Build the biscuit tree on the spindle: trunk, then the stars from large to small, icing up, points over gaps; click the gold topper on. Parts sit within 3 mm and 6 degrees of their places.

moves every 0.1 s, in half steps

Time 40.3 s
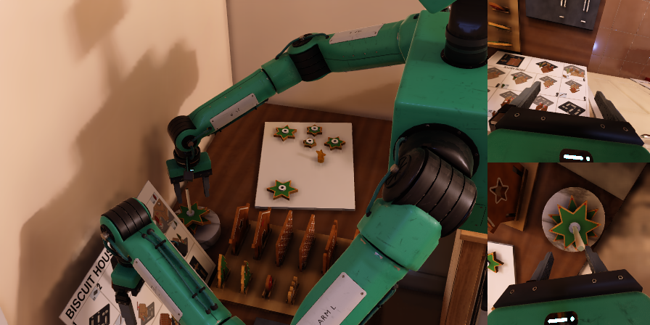C540 R451814594500600500404500472064e533725623 L438771469500600500468501405110e501751410

R594494551500514500500
R600502554498516500500
R600504552498516500500
R600502552500516498500
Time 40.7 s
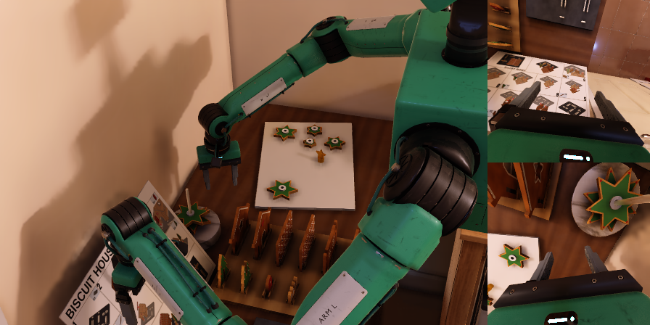C540 R469813603500600500402500482064e550724640 L438771470500600500468500405110e501751410

R600500552500516498500
R598502551500516500500
R598502551498514500500
R600502550498514498500
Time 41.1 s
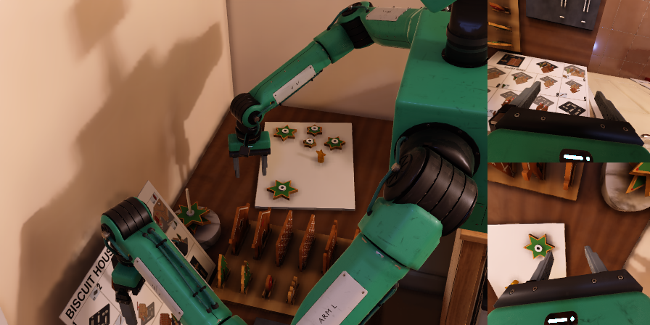C540 R491814615500600500400500494064e568721652 L438771470500600500468500405110e501751410

R597504549500516498500
R585518543500514500500
R571532536500510500500
R546536523
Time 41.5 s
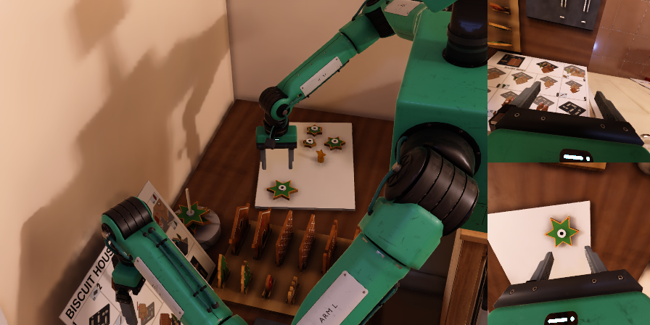C540 R509817625500600500400500504064e584718658 L438770470500600500468500405110e501751410

R522530510
R506516501
hold
hold
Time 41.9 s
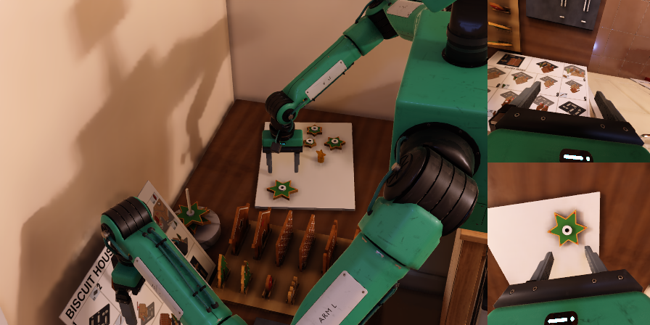C540 R512822626500600500400500504064e585719657 L438771470500600500468500405110e501751410

R502498498
hold
hold
R500498498
hold
R500498498
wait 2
R502508498
